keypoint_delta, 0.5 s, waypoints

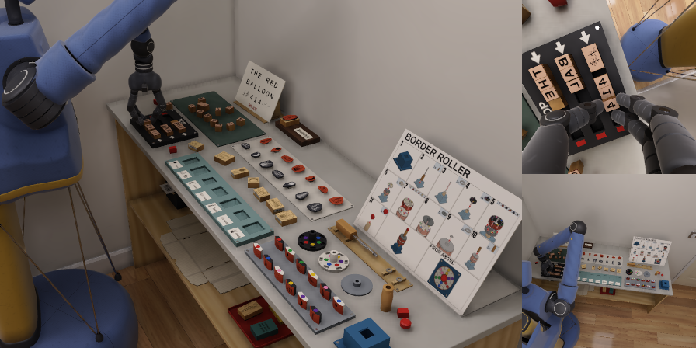R -401 1021 2063, -3 100 -4, -100 -3 -8, 14, tips 0 -19 177, 15 20 178, -15 15 177. Base. Camera 1065, 0 52 85, 100 0 0

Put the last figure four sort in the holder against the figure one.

R505502491487500498515501500t500504498i500494498m500500499 B500500500
